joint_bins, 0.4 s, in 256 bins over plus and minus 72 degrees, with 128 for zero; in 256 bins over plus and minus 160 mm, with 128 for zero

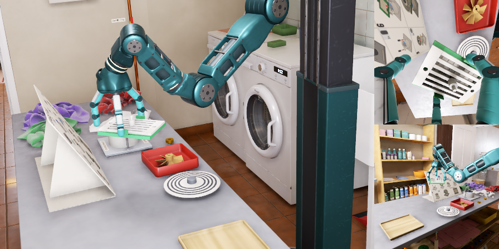R joints -24 48 93 -34 -111 -146, 572 152 1048, 0 0 -100, -86 51 0, 127, tips 0 -68 154, 64 37 152, -63 36 152. Torso joints 668. Base. Camera 624 1483 1514, -17 -92 -35, -98 20 -7

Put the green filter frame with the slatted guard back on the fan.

147 121 143 133 125 118 194 128 128 128 128 128 128 128 128 128 128 128 128 128
